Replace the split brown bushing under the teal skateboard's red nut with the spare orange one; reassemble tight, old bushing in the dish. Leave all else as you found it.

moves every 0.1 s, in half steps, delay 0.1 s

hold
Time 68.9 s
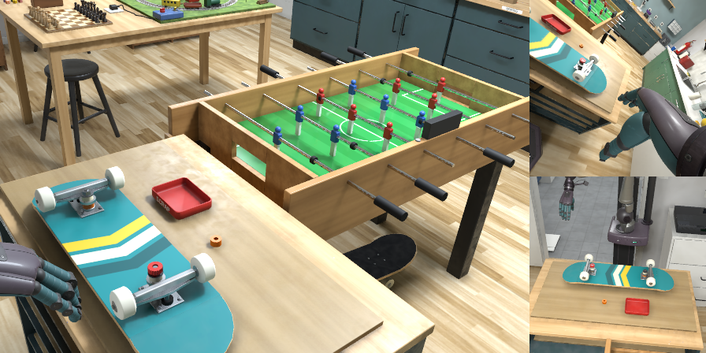C532 R435625364500600500582500557096t515488623i521606624m504606625r487607622l472604602e352557405

R500506500
R500518500e500518500
R500534500e500536500
R500546500e500550500
R500542500e500546500
hold
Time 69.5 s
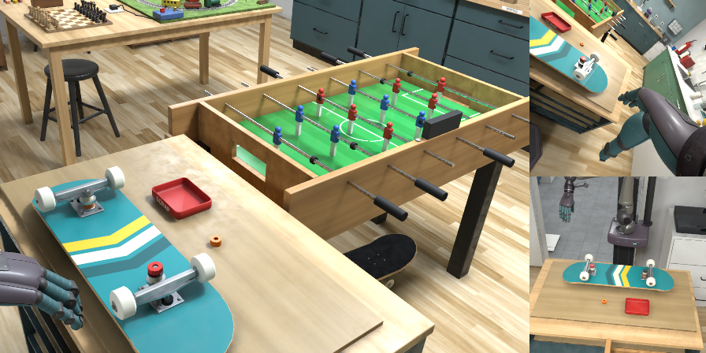C532 R436630364500600500582500557096t515488623i521606624m504606625r487607622l472604602e352563405

hold
hold
R498502500
hold
hold
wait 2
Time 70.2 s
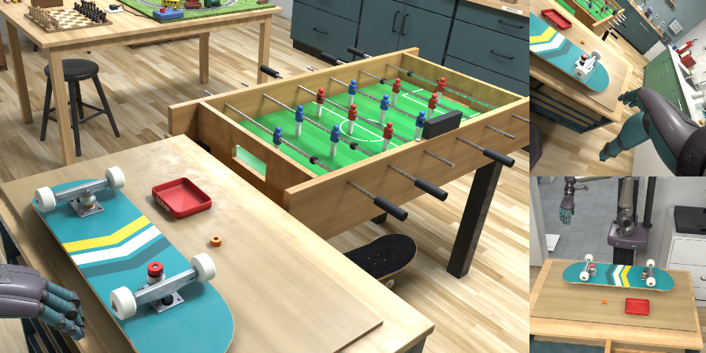C532 R435633364500600500582500557096t515488623i521606624m504606625r487607622l472604602e352564405

Rr500499500
Ri501500500m501500500r500480501l501492504
Ri502500500m502500500r501448487l503463506
Ri502500500r502439457l507440486
Rr502461448l506449460
Rr502488463l506477456
Rr501499489l501497473
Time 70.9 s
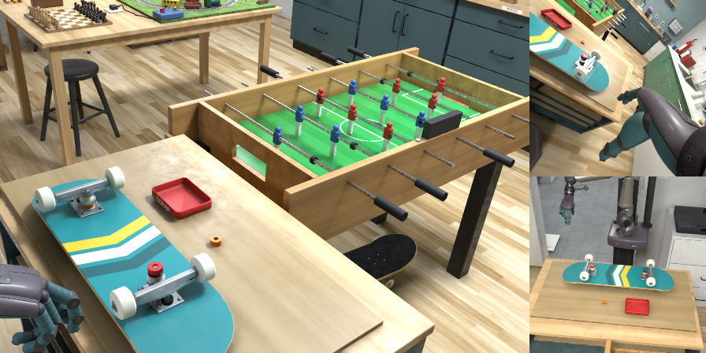C532 R435633364500600500582500557096t515488623i523605624m506606625r490540575l480539578e352564405

Rr500500498l500500492
Rr500500498l500500498
R502502502l500500498
R505506509499504504500r500500498
R509514518498508510500r500500498
R515522529499512516500l500500499
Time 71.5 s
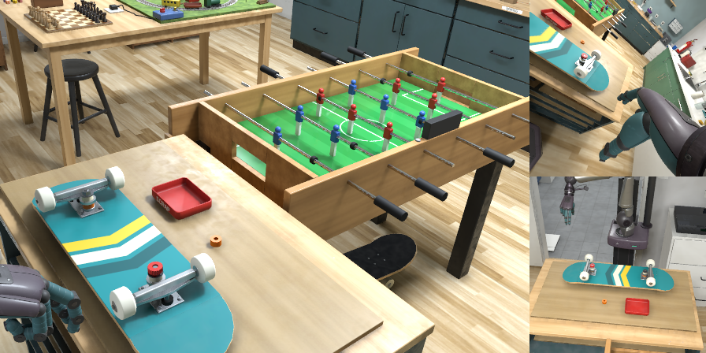C532 R436633365499600500583501556096t515488623i523606624m506606625r490540567l479539560e352564405

R522530540497516520500
R528538553496520524500
R532542564492524523500
R536544575488528522500
R541546584487530518500
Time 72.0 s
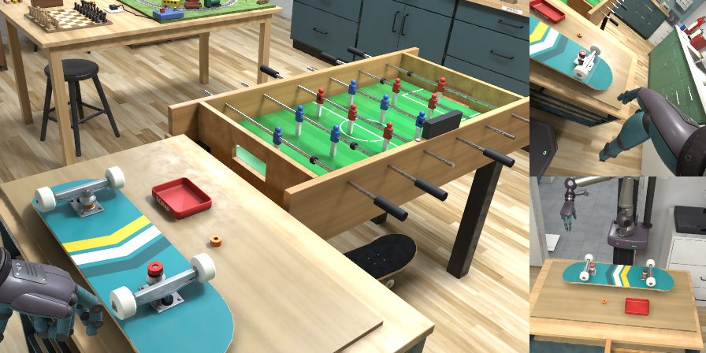C532 R440640374485599498588514545096t515488623i523606624m506606625r490540566l479539560e353565404

R545544595484530513500
R550542604485530508500
R550538614484530499500
R549534622487528492500
R547526629490524484500
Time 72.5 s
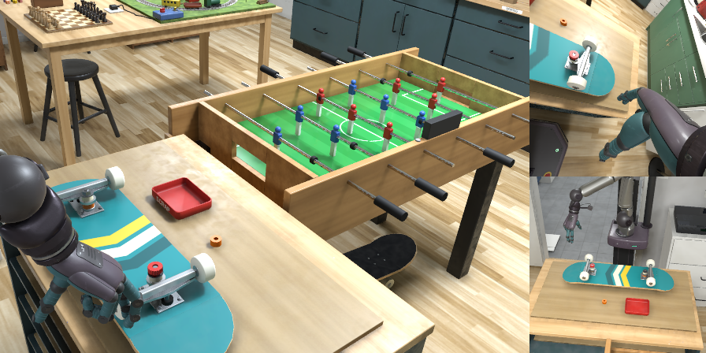C532 R449648393476597492594525525096t515488623i523606624m506606625r490540566l479539560e354565404

R543520635495520479500
R536516638500514476500
R528512636506510475500
R519508631510506475500
R510502621512504478500e500502510
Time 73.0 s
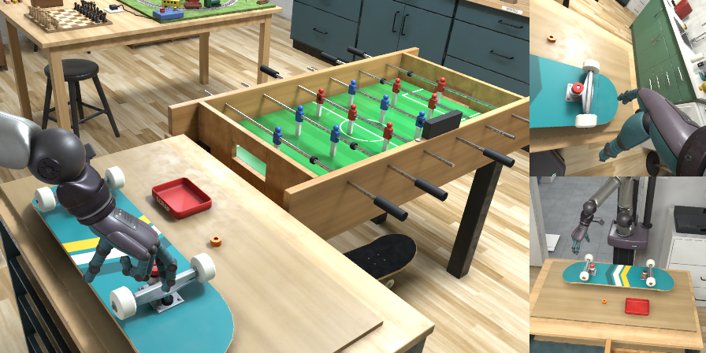C532 R457652419489599492598512513096t515488623i523606624m506606625r490540566l479539560e355565405

R505502604513502482500
R500500587511500486500
R499498567510500489500
R498498538
hold
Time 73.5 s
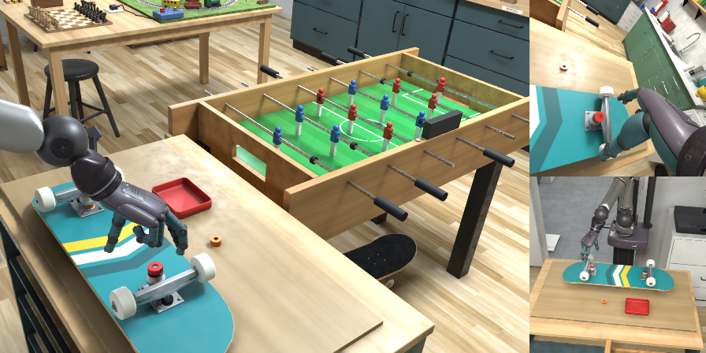C532 R459653437499600499599501513096t515488623i523606624m506606625r490540566l479539560e355565406

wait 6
R499498496
hold
hold
R498500498
hold
hold
hold
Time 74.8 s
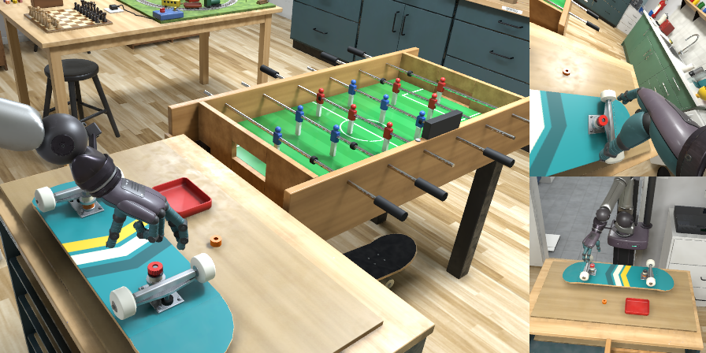C532 R458653438500600500599500513096t515488623i523606624m506606625r490540566l479539560e355565406

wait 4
R498500500500522500500t500510501i500486501m500489500
R500502500500546500500t500512501i500485501m500488500
R502502500500572500500t500513501i500488500m500488500
R504502501498590498500t500512500i501489500m500488500
R506502501498606498500t500512500i501488500m500488500
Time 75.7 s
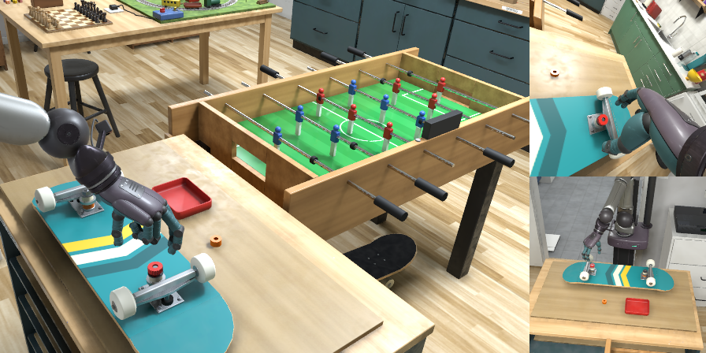C532 R458653439499600500599501489075t515502625i523589625m506593625r490540566l479539560e356565407

R508502501498622498500t500512500i500488500m500488500
R508504501498634498500t500511500i500490500m500488500
R508506501498642498500t500510500i500495500m501493500
R506508501498646498500t500502500i500497500m501495500
R504510503498646500500t500503500m500497500
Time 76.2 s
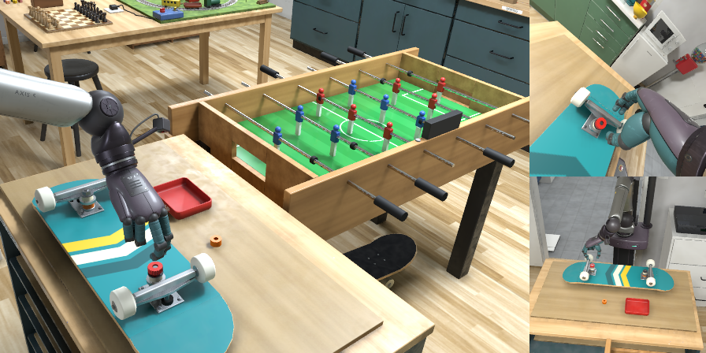C532 R460654439500600500558500419041t515519625i524574626m506575625r490540566l479539560e370567416

R504512503500646500500t500503499i500497499m500497499
R503512505500646500500t501518496i499490498m499491497r500501498l500500498
R504514503500642500500t500504500i500498500m500498500r500501500l501500500
R504514503500636502500t500496501i500503501m500502501r500500501l500500501
R504516501500618502500l500500501
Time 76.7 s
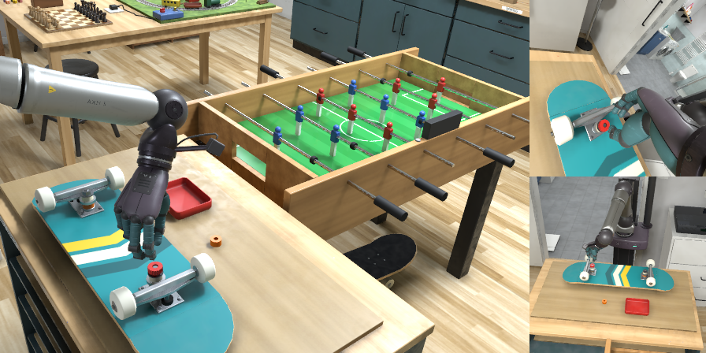C532 R461657440501600500457500410029t515526624i524570625m506570625r490540566l479539559e393580432

R502518500502592502500
R502516500502562500500
R500510500502534500500
hold
hold
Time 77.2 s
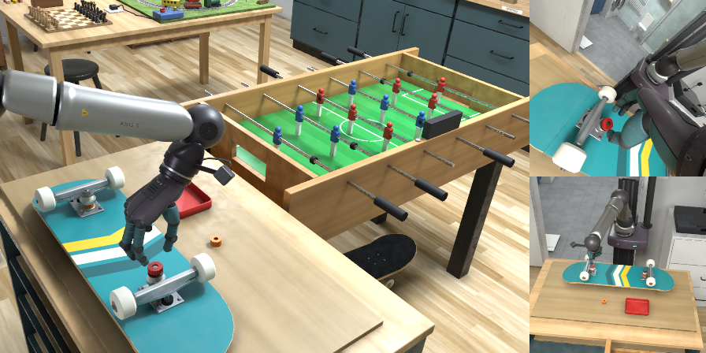C532 R462660440500600500423500436036t515521624i524572625m506572625r490540566l479539560e400585434

R498500498
hold
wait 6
R498512498t500504500i500498500m500499500
R498524498t501512498i500494499m500495499r500500498l500500498
R498536498t500506499i500497499m500497499r500500499l501500500
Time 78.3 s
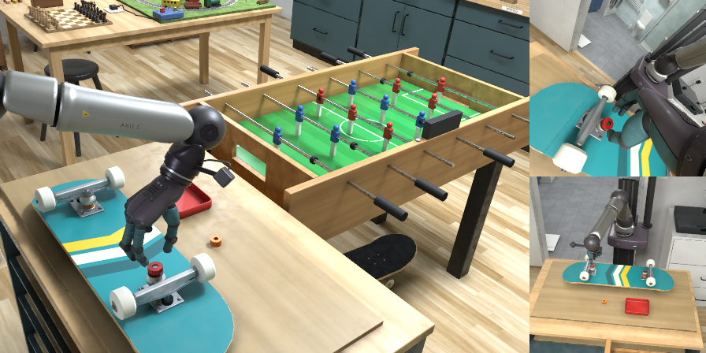C532 R461661440500600500423500436029t516526624i524569625m506570625r490540566l479539559e401586434

R498538500t499497500i500501500m500500501r500500501l500500501
R498532500t499494501m500502501r500500501l500500501
R498524498
R498516498
R498508498
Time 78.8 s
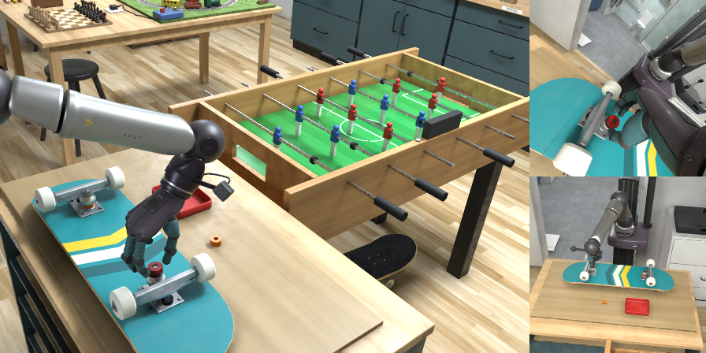C532 R461667440500600500423500436032t515524624i524570625m506570625r490540566l479539560e402587435

hold
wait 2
Rt500505500i500496500m500495500
hold
Rt500505500i500496500m500495500
Rt500501500i500496500m500495500
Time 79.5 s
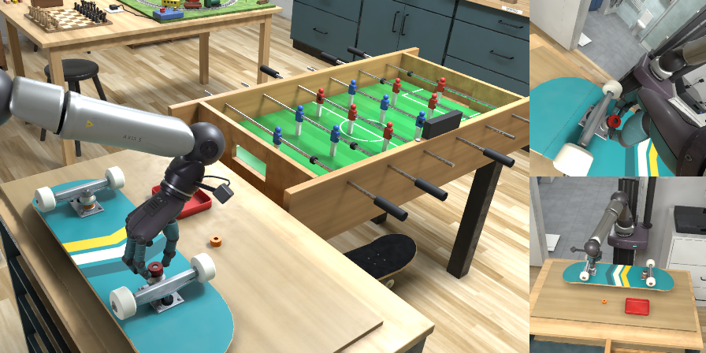C532 R461668440500600500423500436024t515527624i524567625m506566625r490540566l479539560e402587435

Rt500499500i500496500m500495500
Ri500495500m500495500
Ri500495500m500500499
Rt501506499i500498499m500497498
Rt502516496i499494498m500492497r500500498l500501498
Rt502523493i498490496m499489496r500500497l501500497
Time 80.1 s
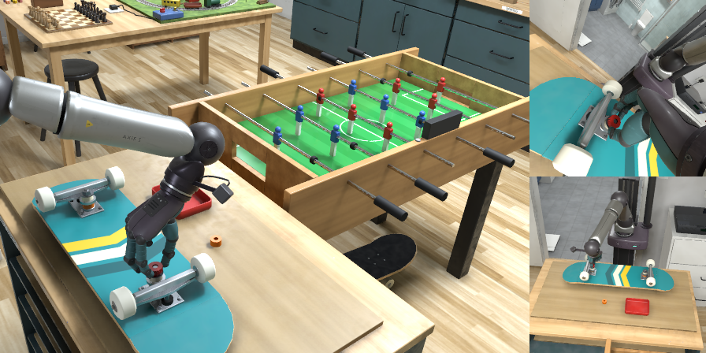C532 R461668440500600500423500436019t515528624i524562625m506562625r490540566l478539559e402587435

R500498498500496500500t501517495i498492497m499491496r500500497l501501497
R500498498500490500500t502517495i498491497m500490496r500500497l501501497
R498498498500472500500m500490496r500500497
R498498500500452500500t503518495r500500497l500500498
R500498498500422500500t502520493i499489496m499489495r500500497l500500498
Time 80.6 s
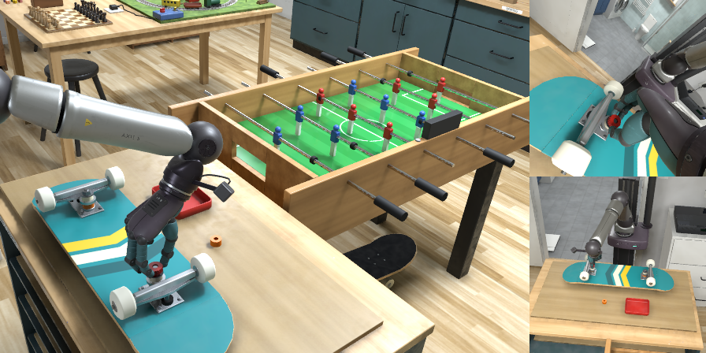C532 R461668440500600500431500428017t515529624i523562625m506561625r490540561l479540555e400586435

R500498498500394500500t502523492i499488496m500489495l500500498e445458487
R500498498500370500500t501524491i498487495m500488495r500501497l500501498
R500498498500358500500l500501498
R500498498500352500500i498487496
R500498498500350500500r499501499l500501499
